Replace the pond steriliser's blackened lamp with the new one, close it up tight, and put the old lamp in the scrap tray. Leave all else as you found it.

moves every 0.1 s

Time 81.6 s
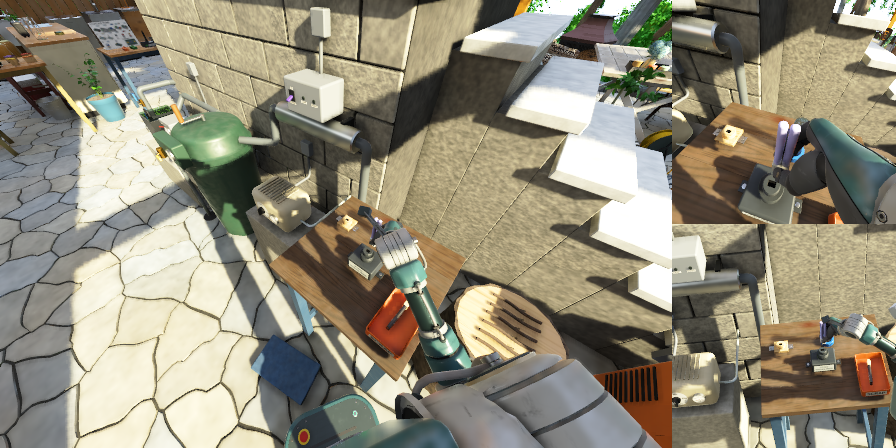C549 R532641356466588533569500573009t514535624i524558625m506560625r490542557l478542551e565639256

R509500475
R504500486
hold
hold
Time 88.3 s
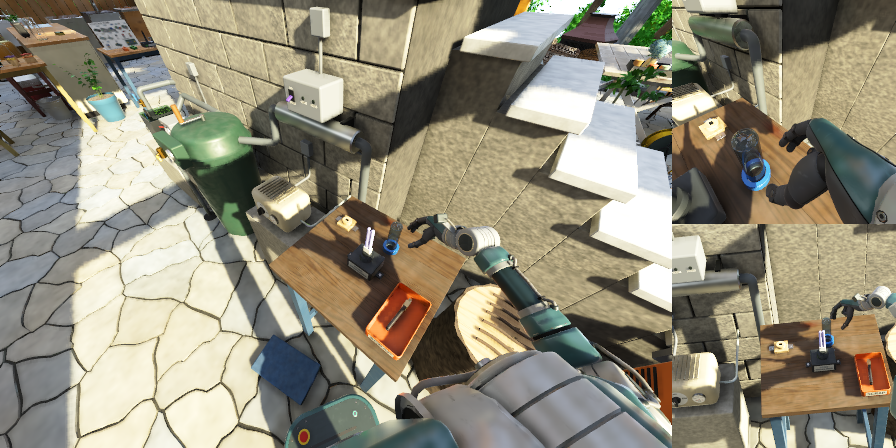C549 R567652369445582514525500597056t515511624i523582626m506582625r490540566l478539559e605611256

R501500503501499500500
hold
hold
hold
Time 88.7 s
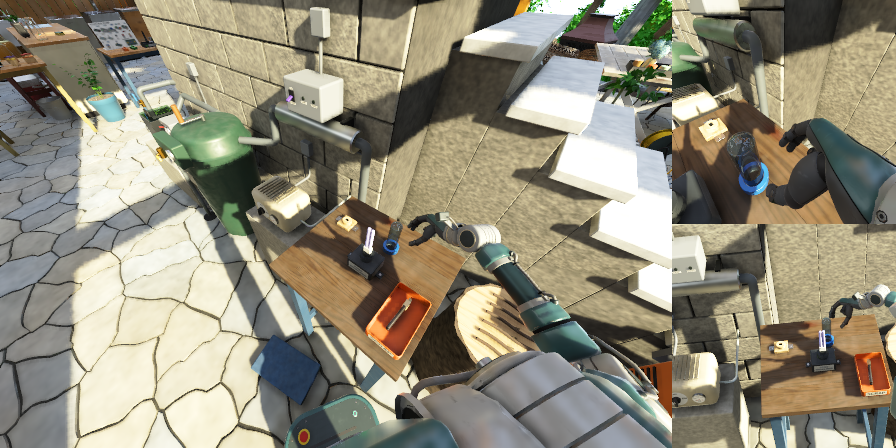C549 R568653370444582514524499597056t515511624i523582626m506582625r490540566l478539559e605611258

hold
R498500500
hold
hold
hold
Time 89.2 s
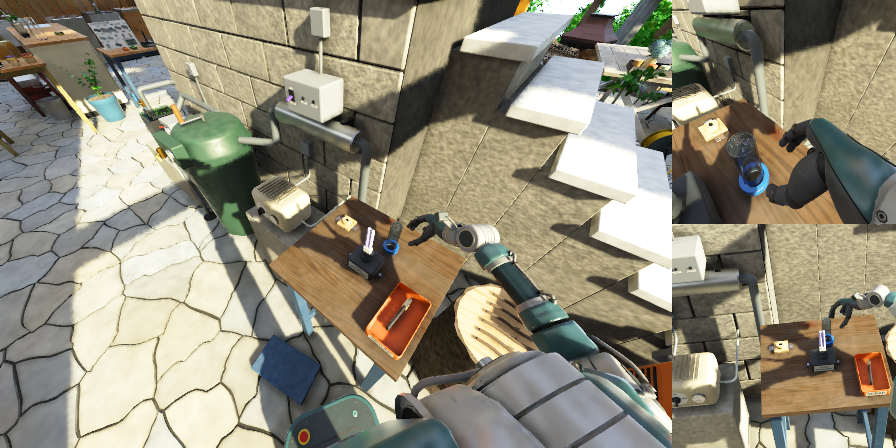C549 R567653370445582514524499597056t515511624i523582626m506582625r490540566l478539559e605611258

R490505499
R482511500
R479513501500500500500
R479514501
